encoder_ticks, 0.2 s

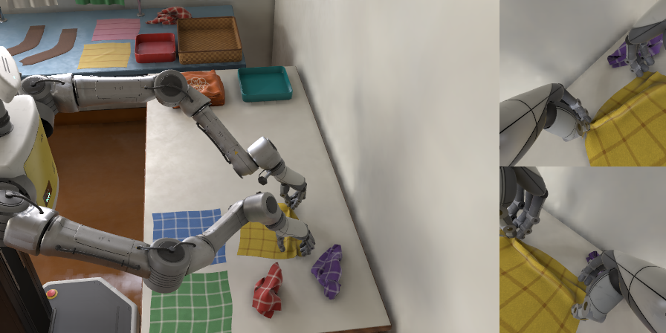R joints 68 29 -78 69 42 -59 71, 823 -102 26, -1 0 -100, 100 -6 -1, 45, tips 13 20 134, 24 81 136, 7 81 135, -11 82 131. L joints 90 24 -118 60 78 -28 64, 848 72 38, -3 0 -100, -98 19 3, 0, tips 18 -48 133, 26 -59 136, 6 -55 133, -11 -52 131. Torso joints 681. Base. Camera 537 -1078 1288, 11 73 -68, 99 -13 2
2826,2381,1165,2831,2523,1381,2860,45,13,20,134,24,81,136,7,81,135,-11,82,131,3070,2325,709,2735,2932,1724,2777,0,18,-48,133,26,-59,136,6,-55,133,-11,-52,131,681,0,0,2048

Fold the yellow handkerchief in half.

2820,2378,1164,2827,2517,1386,2862,45,13,20,134,24,81,136,7,81,135,-11,82,131,3070,2325,709,2735,2932,1724,2778,0,24,-88,108,20,-32,122,5,-45,128,-11,-52,131,681,0,0,2048
